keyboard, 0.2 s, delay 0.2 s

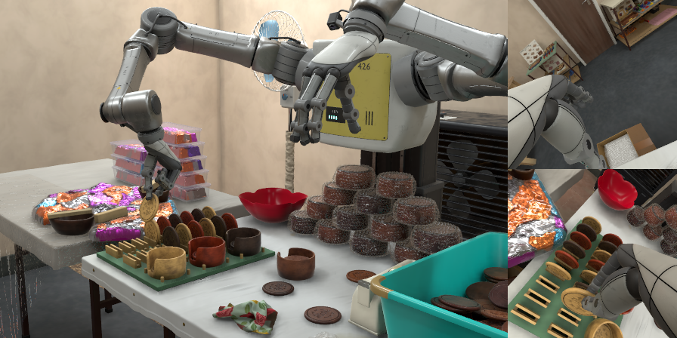R -255 391 1504, -27 94 -22, 71 35 61, 0, tips 17 40 134, 18 59 135, 7 48 69, -11 46 61. L 109 134 909, 0 100 0, 70 0 71, 104, tips 9 10 133, 25 -112 135, 6 -113 135, -11 -113 131. Base. Camera 560, 0 21 98, 100 0 0

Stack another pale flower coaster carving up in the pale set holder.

R> d23 f6 s40 k5 j5 L> d1
